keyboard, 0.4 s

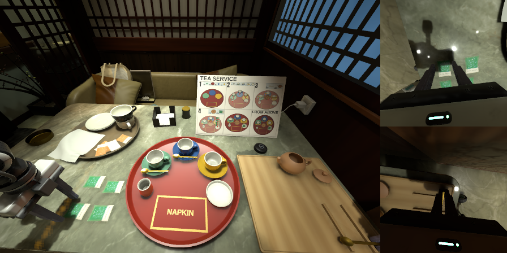R 525 491 72, 0 100 1, -6 1 -100, 8. L -397 481 162, 0 100 1, 5 -1 100, 55. Base. Camera 515, 0 66 75, 100 0 0

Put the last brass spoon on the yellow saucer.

R> a1 r8 x8
